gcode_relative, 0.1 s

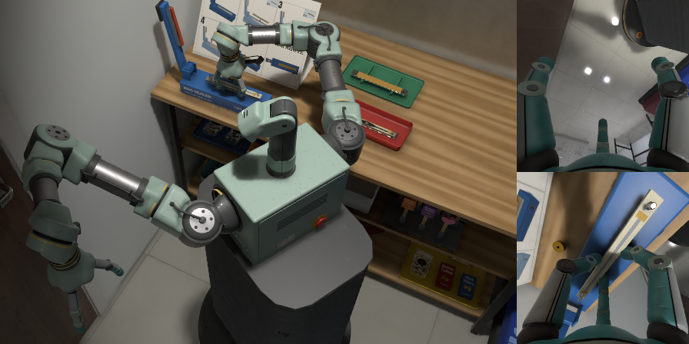R 552 -206 859, 9 -13 -99, -49 86 -15, 38, tips 0 -10 147, 29 19 146, -30 19 146. L 47 504 1051, 0 0 -100, 0 -100 0, 142, tips 0 82 147, 71 -41 147, -71 -41 147. Camera -587 496 2187, 49 -34 -80, -57 -82 1

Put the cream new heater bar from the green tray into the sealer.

T1 G91 G1 X0.1 Y0.0 Z0.5 A0.0 B0.0 C0.0 S37.9
T1 M100 (thumb) 0.0 -1.2 0.1
T1 M100 (index) 0.5 1.1 0.0
T1 M100 (middle) -1.0 2.0 0.0
